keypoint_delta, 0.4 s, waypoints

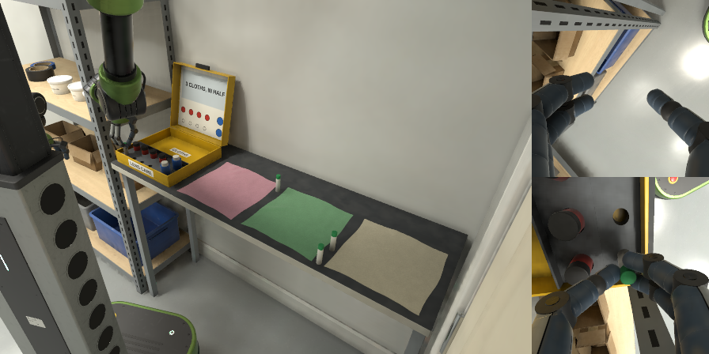R -514 640 1207, -4 100 -5, -59 -7 -81, 4, tips 0 -8 145, 12 11 147, -12 15 146. L -685 636 1040, 3 88 48, -6 48 -88, 50, tips 0 34 145, 12 -32 147, -12 -32 147. Base. Camera 718, 1 54 84, 100 -2 0

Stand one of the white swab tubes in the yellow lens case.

R500509500498499496503500503t500504498i500499500m500495498 L501500500499502496501497504t500500500i500500500m500500500 B500500500
